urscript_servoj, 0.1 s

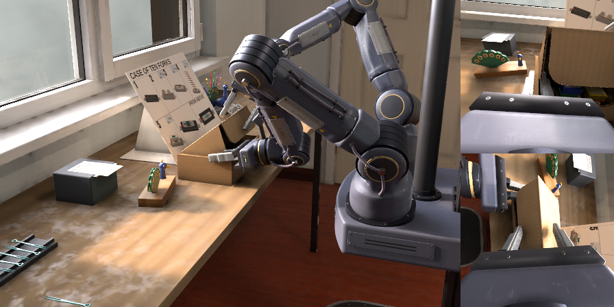R joints 14 27 47 108 145 -31 -50, 476 -1 151, 36 51 -78, 90 1 43, 64. L joints 6 49 27 138 19 -89 140, 492 109 76, 98 0 -21, 0 -100 -2, 11. Torso joints 354. Base. Camera -42 1397 553, 34 -89 -32, -94 -35 -1
servoj([0.2492, 0.4745, 0.8147, 1.8903, 2.5341, -0.5439, -0.8754]) # right
rq_move(106) # right
servoj([0.1120, 0.8605, 0.4743, 2.4027, 0.3335, -1.5465, 2.4463]) # left
rq_move(228) # left
set_torso([0.354])
set_base([0.000, 0.000, 0.0000])

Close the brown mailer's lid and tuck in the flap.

servoj([0.2335, 0.5157, 0.7879, 1.8568, 2.5015, -0.5393, -0.8763]) # right
rq_move(158) # right
servoj([0.1187, 0.8614, 0.4767, 2.4038, 0.3270, -1.5452, 2.4614]) # left
rq_move(255) # left
set_base([0.000, 0.000, 0.0004])
